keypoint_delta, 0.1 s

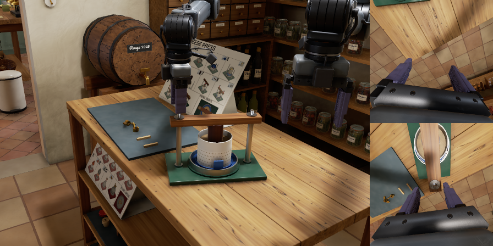R -13 370 972, 0 100 2, 20 2 -98, 58. L 259 288 693, 0 100 0, 99 0 -14, 94. Base. Camera 1399, 1 40 92, 100 -1 0

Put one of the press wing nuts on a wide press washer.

R476489524496496512534500515 L500500500 B500500500
